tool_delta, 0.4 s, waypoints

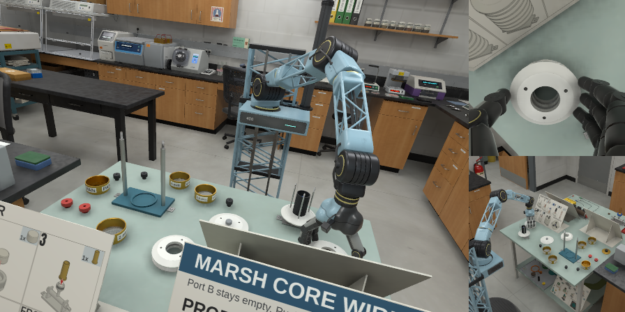R 336 570 620, 0 100 0, -69 0 73, 118, tips 0 -74 176, 30 60 178, 0 68 178, -30 60 178. Base. Camera 619, 5 43 90, 99 -11 0

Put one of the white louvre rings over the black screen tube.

R500500467500500500485t500516502i500492500m500489501r500490500 B500500500
